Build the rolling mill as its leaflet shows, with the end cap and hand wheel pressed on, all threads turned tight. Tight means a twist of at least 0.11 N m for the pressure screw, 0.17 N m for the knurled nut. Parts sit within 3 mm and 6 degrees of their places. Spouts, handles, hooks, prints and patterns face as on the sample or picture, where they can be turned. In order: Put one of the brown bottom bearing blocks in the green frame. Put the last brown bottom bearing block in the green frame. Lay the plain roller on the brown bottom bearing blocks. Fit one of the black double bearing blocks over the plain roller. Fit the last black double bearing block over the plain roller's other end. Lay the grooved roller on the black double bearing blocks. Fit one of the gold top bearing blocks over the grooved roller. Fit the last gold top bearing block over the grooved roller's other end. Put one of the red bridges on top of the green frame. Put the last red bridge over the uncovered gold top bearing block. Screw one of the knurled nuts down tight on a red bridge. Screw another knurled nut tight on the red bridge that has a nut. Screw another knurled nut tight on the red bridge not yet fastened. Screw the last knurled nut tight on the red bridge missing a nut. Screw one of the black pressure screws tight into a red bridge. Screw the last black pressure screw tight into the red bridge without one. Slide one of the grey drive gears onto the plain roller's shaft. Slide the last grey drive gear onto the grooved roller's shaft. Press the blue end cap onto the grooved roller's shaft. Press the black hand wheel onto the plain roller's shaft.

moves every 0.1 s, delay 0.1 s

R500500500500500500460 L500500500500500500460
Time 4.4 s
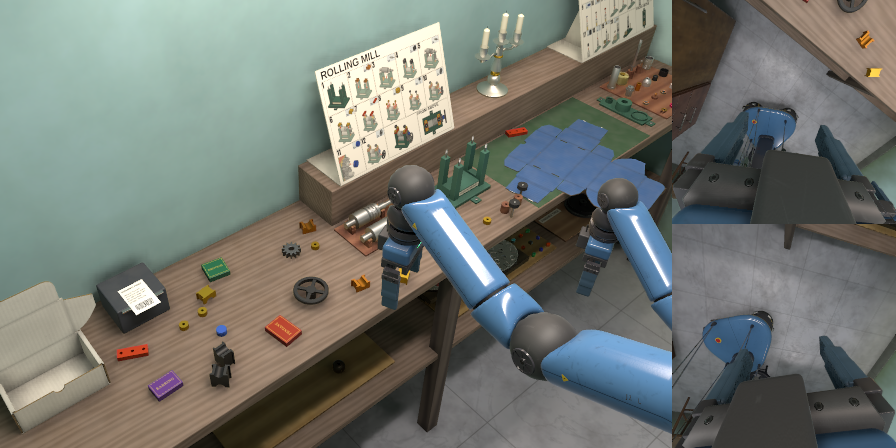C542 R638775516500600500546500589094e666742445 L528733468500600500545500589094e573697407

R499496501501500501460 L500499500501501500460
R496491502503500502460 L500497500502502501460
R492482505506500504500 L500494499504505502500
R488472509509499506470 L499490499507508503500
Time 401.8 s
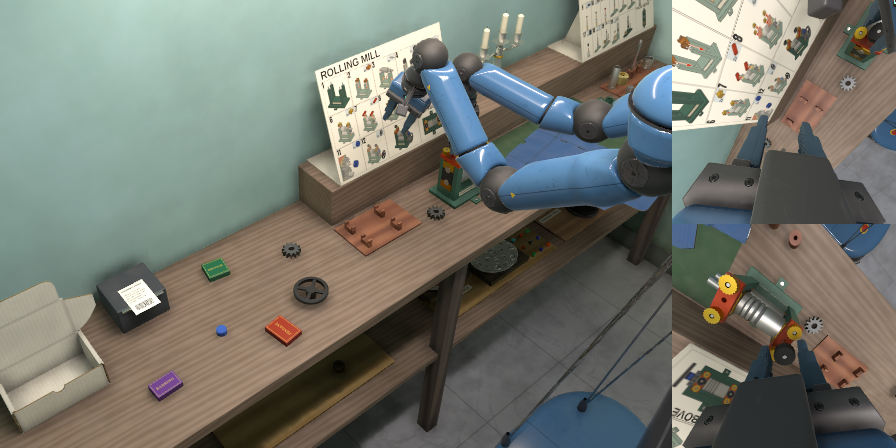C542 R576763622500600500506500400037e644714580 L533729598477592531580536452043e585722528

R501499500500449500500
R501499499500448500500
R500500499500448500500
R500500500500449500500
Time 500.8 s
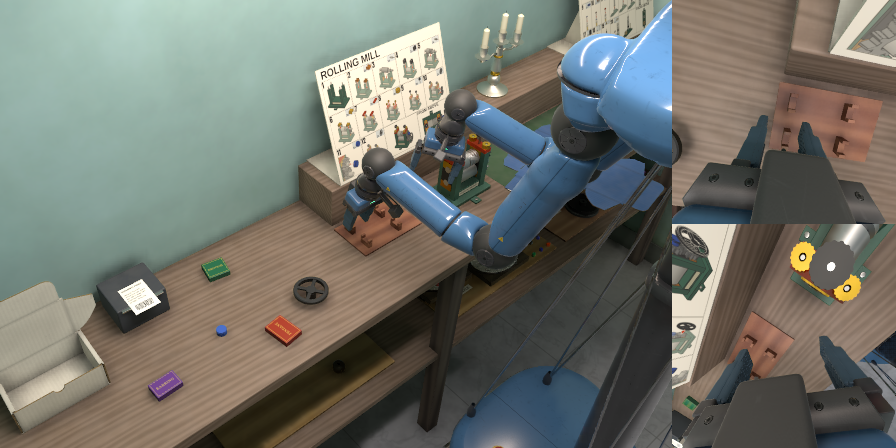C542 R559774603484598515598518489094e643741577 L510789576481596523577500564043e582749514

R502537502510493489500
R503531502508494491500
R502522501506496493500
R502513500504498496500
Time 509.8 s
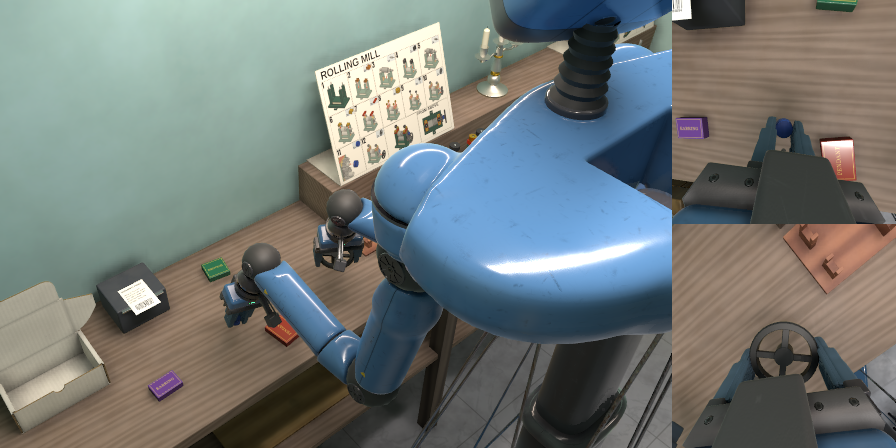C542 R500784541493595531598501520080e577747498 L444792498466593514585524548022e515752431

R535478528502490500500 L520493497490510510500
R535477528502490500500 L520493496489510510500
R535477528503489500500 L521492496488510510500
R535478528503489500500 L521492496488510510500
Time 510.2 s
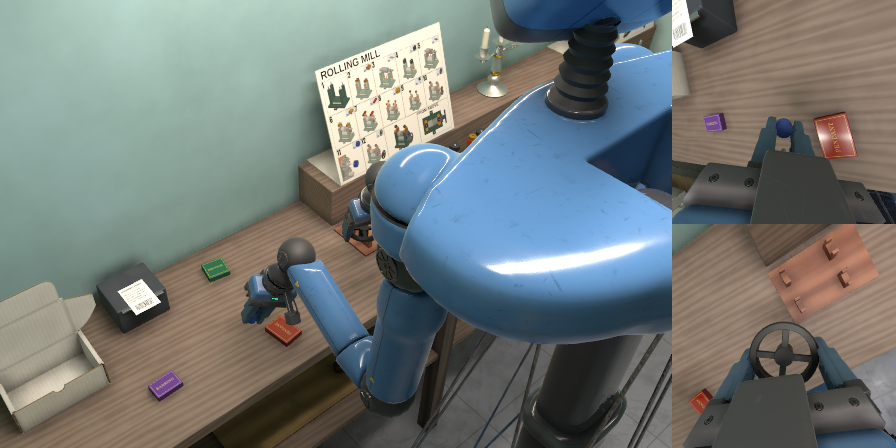C542 R516774554486594532593502536080e588750499 L453788496453588505585544528022e521753427

R536478528503490500500 L521492496488509509500
R535477528503490500500 L520492496487509509500
R535478528503490500500 L520492497487509508500
R535478527503490500500 L521492497486508508500
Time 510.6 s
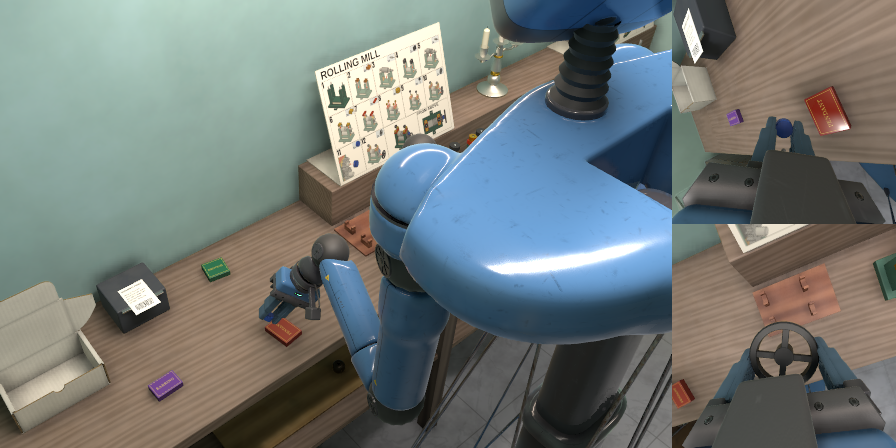C542 R532764566480592533586501551080e594751501 L462785494440580497580560506022e524753423

R531480525503491500500 L521492496486508508500
R526483521503492499500 L521492496486508508500
R519488515502495499500 L520491496485507507500
R512492509501497500500 L520491496485506507500
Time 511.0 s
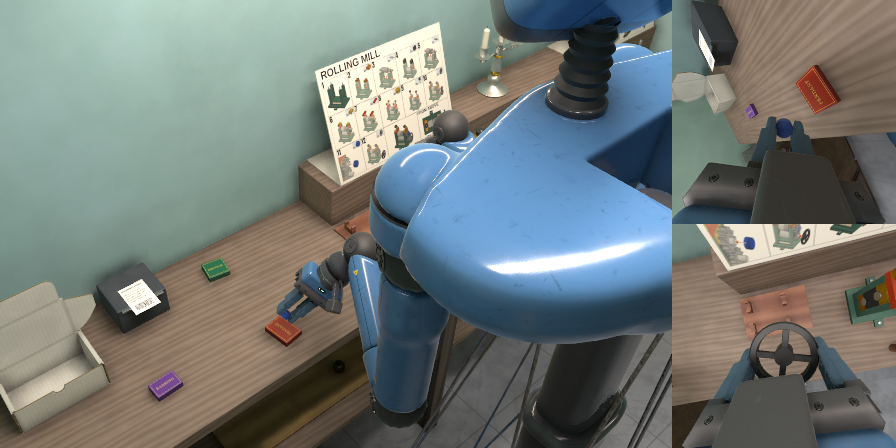C542 R545756576476591534579498562080e597751505 L472781493430571488571568482022e525753422

R505496504 L519492497486506506500
L516494498488505505500
L511495498492503503500
L507497498495502502500
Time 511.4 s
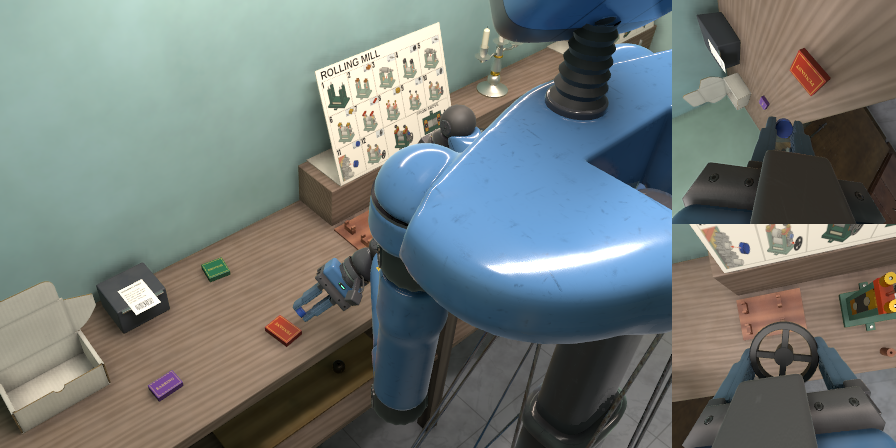C542 R547755578475591534577498563080e597751506 L479778492423561481563568463022e525753423

L503499499497501501500
hold
hold
hold
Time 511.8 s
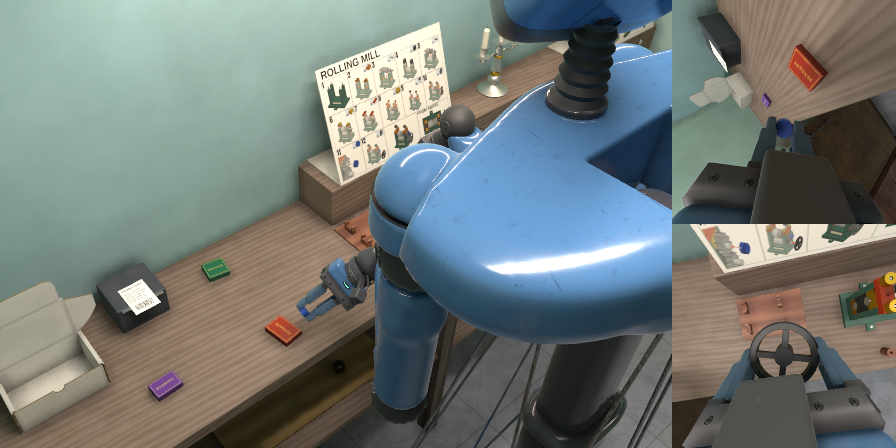C542 R547755578475591534578498563080e597751506 L480777491422559480562568460022e525753424

hold
R499500500
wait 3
B500499500
B500496500
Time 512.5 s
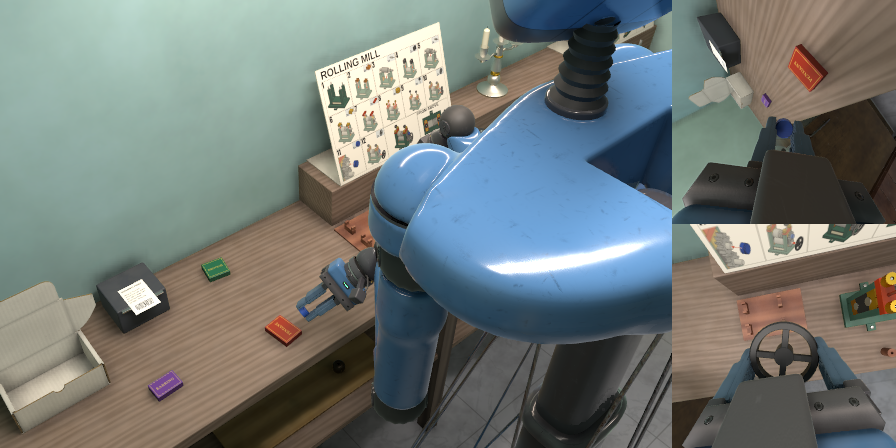C542 R547755578475591534578498563080e597751506 L480777491422559480562568460022e525753424

B500492500
B501487500
B501483500
B501479500
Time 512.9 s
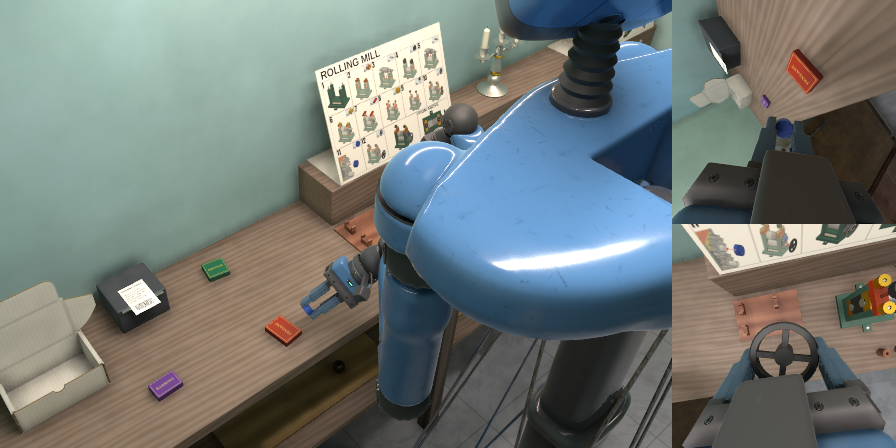C542 R550755580475591534578498563080e599751508 L483777494422560480562568460022e528753426

B501475500
B502471501
B502467501
B502464500
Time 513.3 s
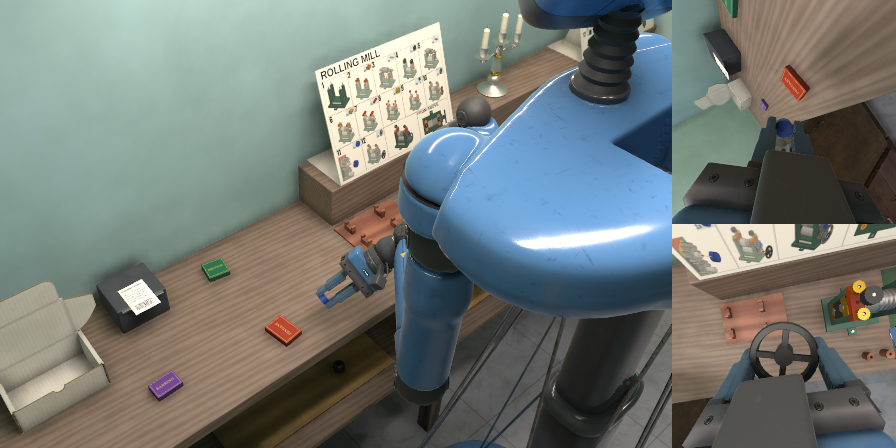C542 R558755588475591534577498563080e607751516 L492777502422559480562568460022e536753433

B502461500
B502457500
B502454501
B502451501
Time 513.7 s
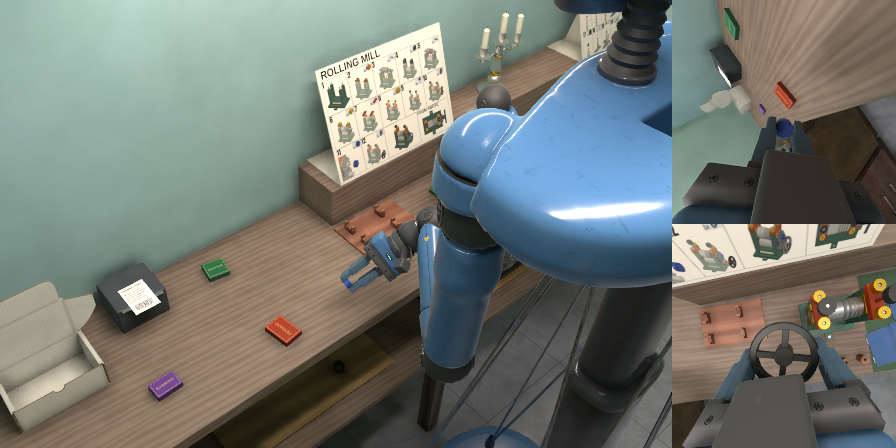C542 R572755601475591534577498563080e620751528 L506777514422559480562568460022e549753445

B503449500
B503447500
B503445501
B503442501
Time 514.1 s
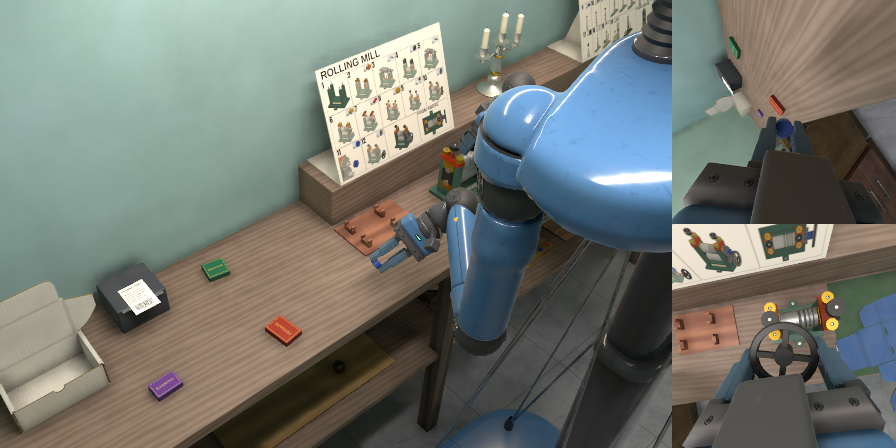C542 R589755616475591533577498563080e637751543 L523777529422559480562568460022e566753460

B503441500
B503440500
B503439501
B503438501
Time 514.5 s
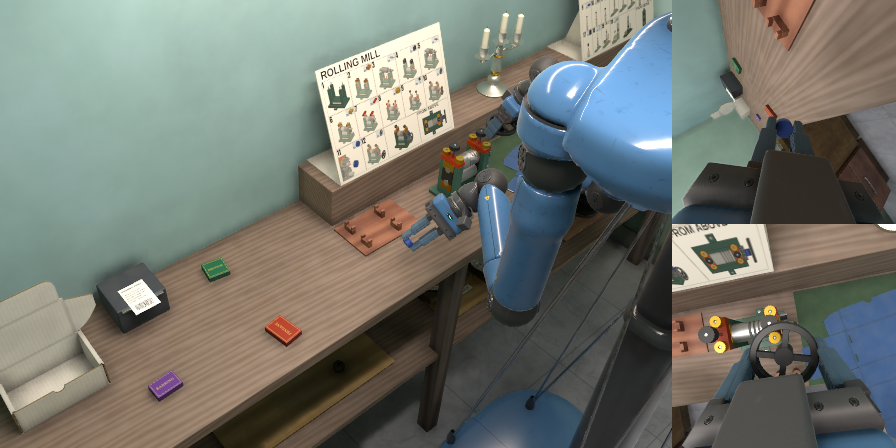C542 R609755634475591533577498564080e656751561 L543777547422559480562568460022e585753478

B503438500
B503438500
B503438501
B503439501
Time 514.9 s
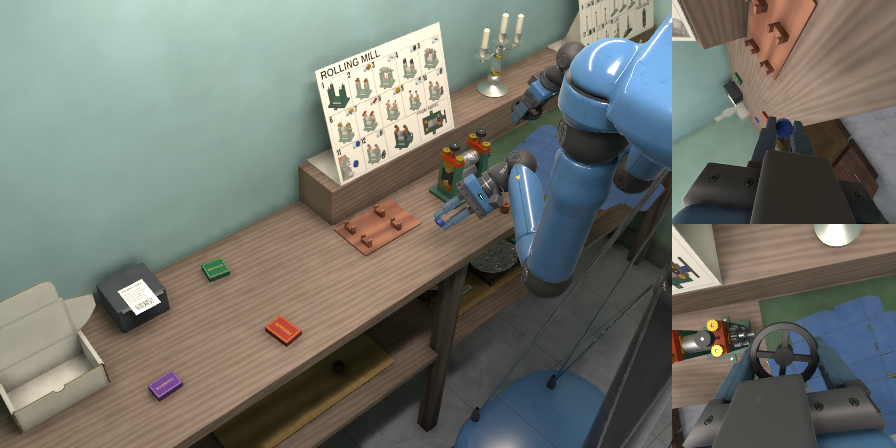C542 R629755653475591533577498564080e677751580 L563777566422559479562568460022e606753497

B503440501
B503440500
B503441500
B503443500
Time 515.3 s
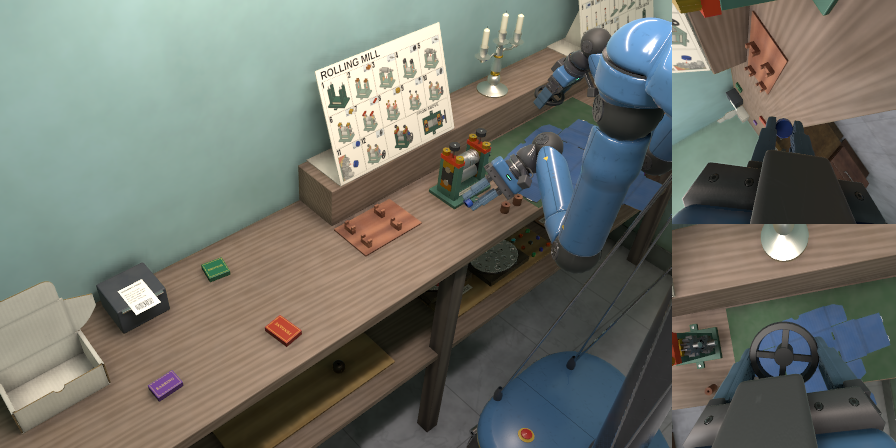C542 R649755671475591533577498564080e697751598 L583777584422559479562568460022e626753515

B503446501
B503448501
B503450501
B502453500
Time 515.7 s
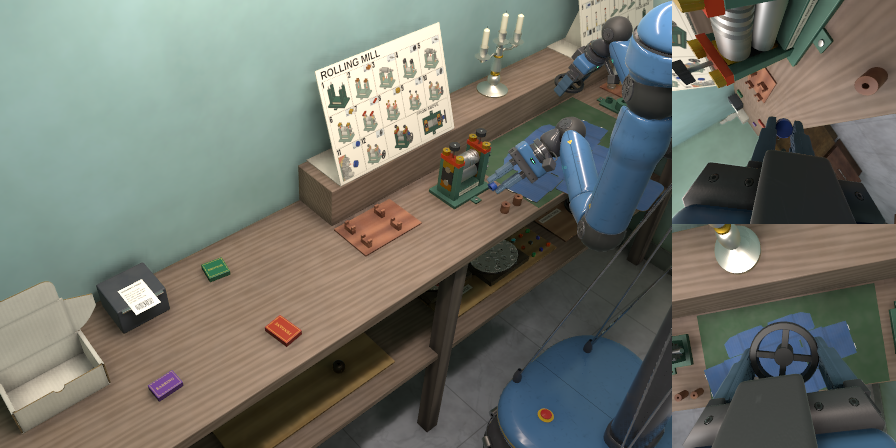C542 R666755688475591533577498564080e715751615 L601777601422559479562568461022e644753532

B502456500
R500499499 B502459500
B502462500
B502465500
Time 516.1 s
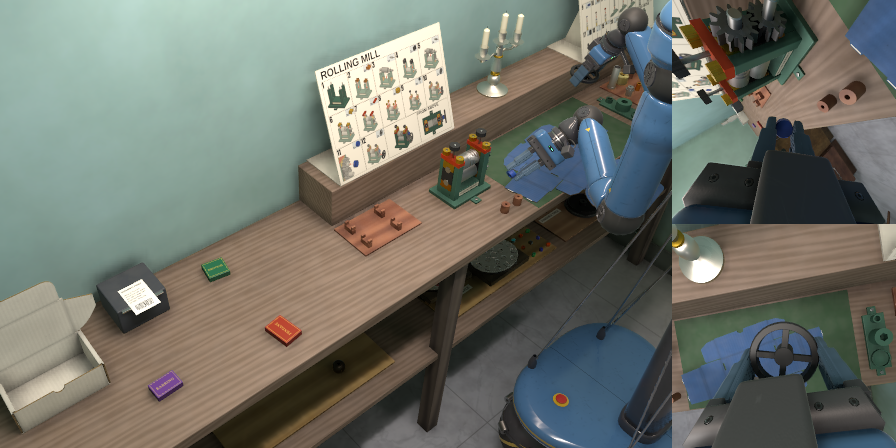C542 R681755701474591533577498564080e730751628 L615777614422559479562568461022e659753545

B502469501
B501473501
B501477500
B501482500
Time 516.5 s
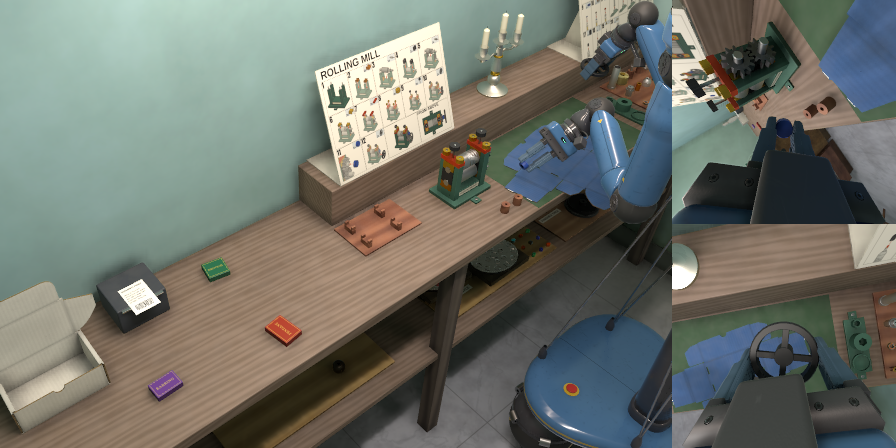C542 R690755710474591533577498564080e740751638 L625777623422559479562568461022e670753555

B501486500
B500489500
B500493500
hold
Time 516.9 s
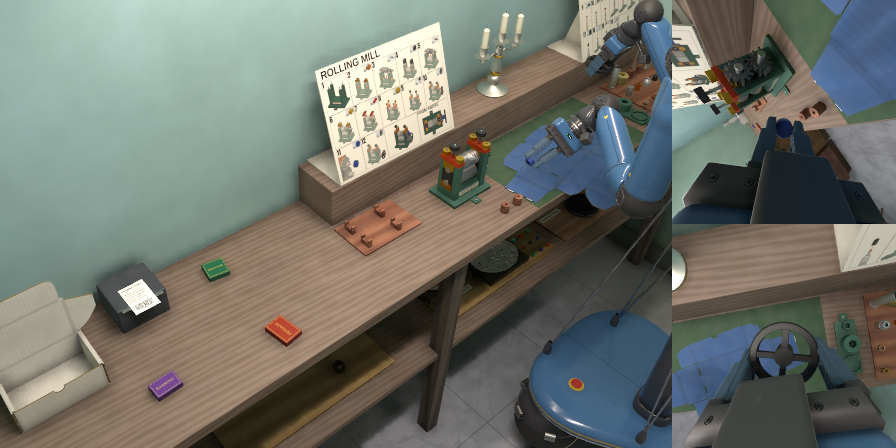C542 R695755714474591533577498564080e745751643 L629777627422559479562568461022e675753559

hold
hold
hold
hold
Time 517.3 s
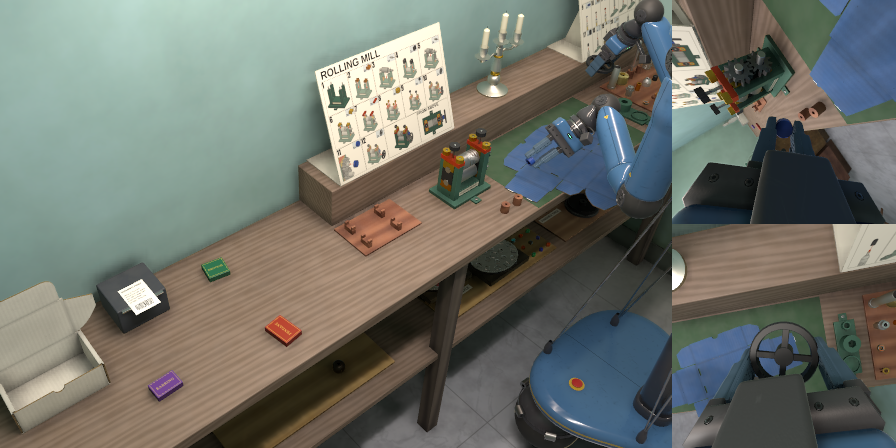C542 R694755714475591533577498564080e745751643 L629777626422559479562568461022e675753560

hold
L499500502498500500500
L496500504496500501500
L492500507492501501500
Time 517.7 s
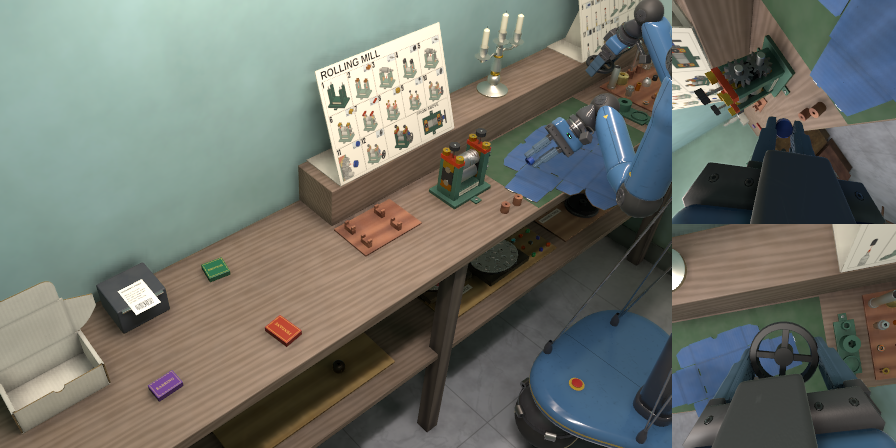C542 R695755714474591533577498564080e745751643 L629777627422559478562567459022e675753560

L489501511489502501500
L487501514486501501500
L486501515484501501500
L485501516483501500500
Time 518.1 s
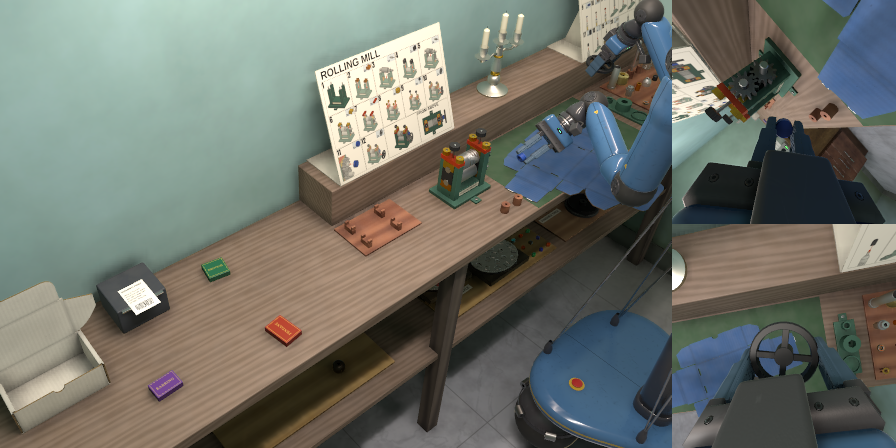C542 R695755714475591533577498564080e745751643 L623778632421552468560559447022e674753569

L485501516483501500500
L485501517483501500500
L485501517483500499500
L485501516483499499500
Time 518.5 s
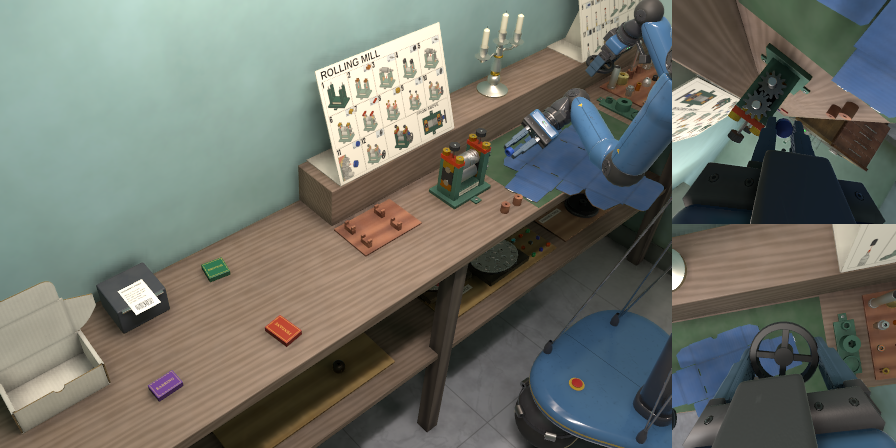C542 R695755714475591533577498564080e745751643 L617779640421542456560542432022e672749584

L486501516484500498500
L487501514486500498500
L489501512488499498500
L492500508491499499500
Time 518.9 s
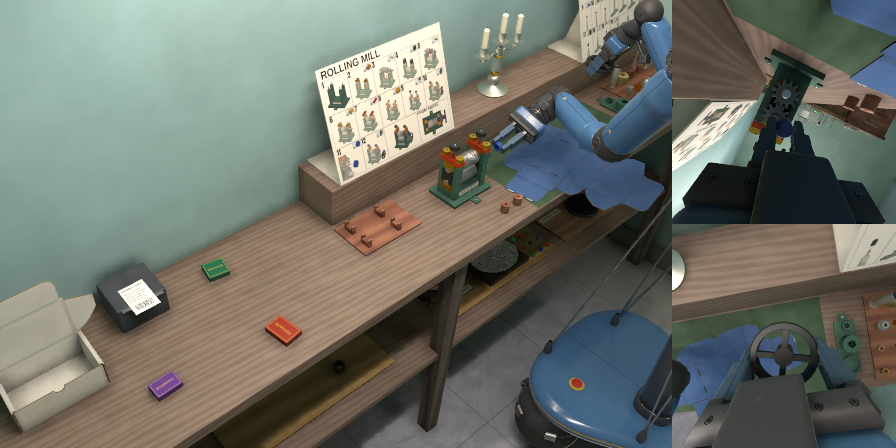C542 R695755714475591533577498564080e745751643 L610779646422532446562524425022e669742599

L495499505495500499500
hold
hold
L501500499500500500500
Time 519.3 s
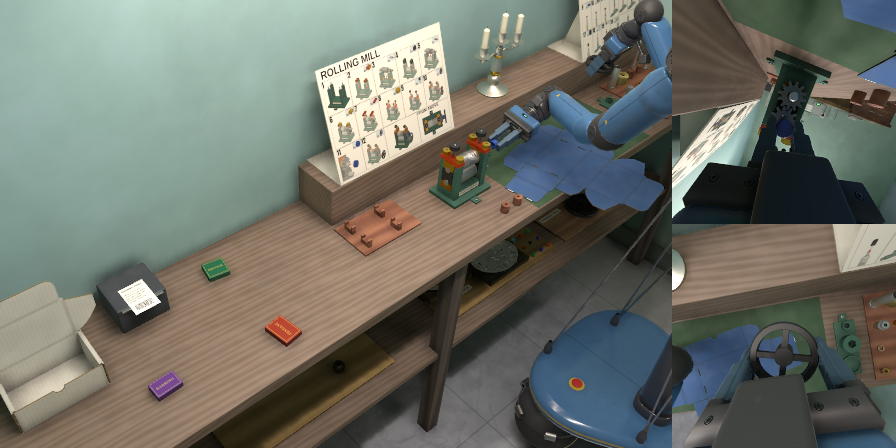C542 R695755714475591533577498564080e745751643 L609779648423529444562518424022e667738606

L500500500
hold
hold
L499500499
